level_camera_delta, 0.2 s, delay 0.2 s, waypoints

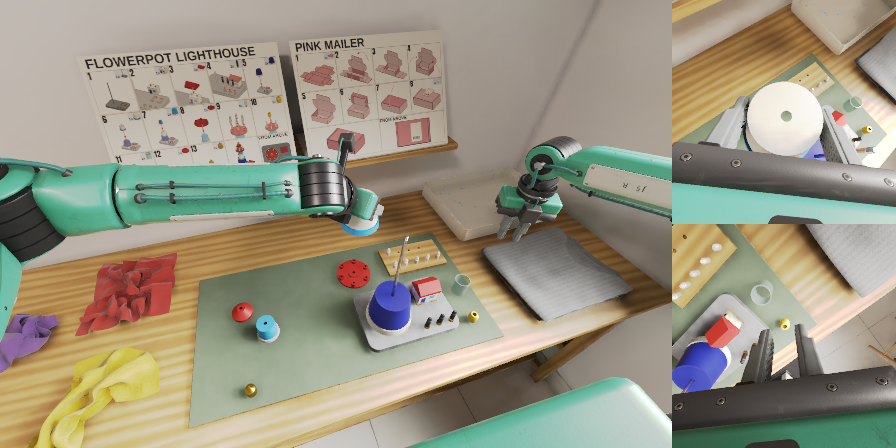R 415 511 494, 0 100 0, 96 0 -26, 23. L 55 405 482, 38 67 63, 86 0 -52, 70. Base. Head -15 44. Camera 1552, 0 69 72, 100 0 0

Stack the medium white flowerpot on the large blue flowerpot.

R501501500500500500500 L568443453500501500490 B500501500
